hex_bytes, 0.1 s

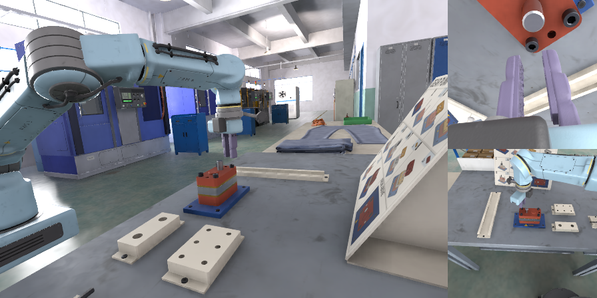R 12 119 592, 0 100 0, -57 0 82, 17. Camera 237, -1 18 98, 100 8 0

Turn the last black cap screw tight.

81B834735800800800351
